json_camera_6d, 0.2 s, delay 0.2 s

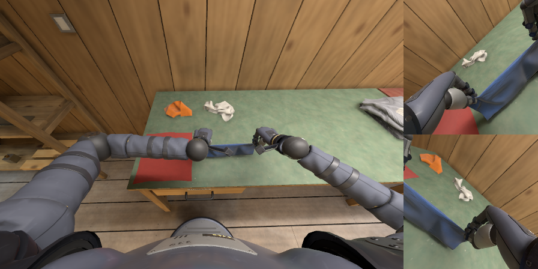R 260 37 650, -4 44 90, -16 -89 43, 0, tips 16 38 124, 21 51 126, 5 50 126, -13 47 122, -27 49 110. L 26 43 645, 4 44 90, -17 89 -42, 0, tips 16 -40 126, 22 -52 126, 7 -50 127, -13 -47 122, -28 -49 109. Base. Head 0 52. Camera 1453, 0 -62 -79
{"right": {"position": [0.260, 0.037, 0.650], "rotation": [-0.986, 0.131, -0.104, -0.163, -0.890, 0.425], "gripper": 0.000, "thumb": [0.016, 0.038, 0.124], "index": [0.021, 0.051, 0.126], "middle": [0.005, 0.050, 0.126], "ring": [-0.013, 0.047, 0.122], "little": [-0.027, 0.049, 0.110]}, "left": {"position": [0.026, 0.043, 0.645], "rotation": [0.984, 0.140, -0.112, -0.174, 0.888, -0.425], "gripper": 0.000, "thumb": [0.016, -0.040, 0.126], "index": [0.022, -0.052, 0.126], "middle": [0.007, -0.050, 0.127], "ring": [-0.013, -0.047, 0.122], "little": [-0.028, -0.049, 0.109]}, "base": [0.000, 0.000, 0.000], "head": [0.000, 0.907]}

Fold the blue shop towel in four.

{"right": {"position": [0.261, 0.090, 0.654], "rotation": [-0.986, 0.133, -0.101, -0.156, -0.951, 0.269], "gripper": 0.000, "thumb": [0.019, 0.072, 0.107], "index": [0.019, 0.030, 0.116], "middle": [0.005, 0.040, 0.120], "ring": [-0.013, 0.047, 0.122], "little": [-0.027, 0.050, 0.110]}, "left": {"position": [0.026, 0.095, 0.649], "rotation": [0.984, 0.141, -0.109, -0.165, 0.949, -0.267], "gripper": 0.000, "thumb": [0.019, -0.080, 0.106], "index": [0.019, -0.030, 0.116], "middle": [0.005, -0.037, 0.120], "ring": [-0.013, -0.047, 0.122], "little": [-0.028, -0.049, 0.109]}, "base": [0.000, 0.000, 0.000], "head": [0.000, 0.907]}
